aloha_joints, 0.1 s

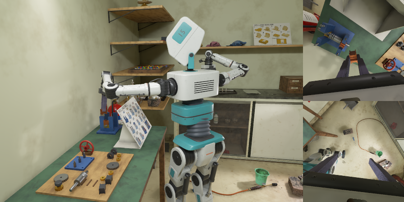R joints 168 83 -135 118 -66 115 -143, 301 -399 339, 0 0 -100, 0 -100 0, 128. L joints 84 64 -71 82 -104 106 -77, 485 490 213, -1 17 -99, -100 3 1, 27. Torso joints 389. Base. Camera -1046 962 659, 84 -49 -24, -51 -86 -2
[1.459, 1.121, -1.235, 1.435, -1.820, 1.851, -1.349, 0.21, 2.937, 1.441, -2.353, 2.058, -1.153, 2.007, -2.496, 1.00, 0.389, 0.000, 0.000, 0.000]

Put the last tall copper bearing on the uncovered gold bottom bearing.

[1.509, 0.974, -1.277, 1.323, -1.840, 1.816, -1.563, 0.01, 2.939, 1.439, -2.352, 2.054, -1.150, 2.009, -2.497, 1.00, 0.387, 0.000, 0.000, 0.000]
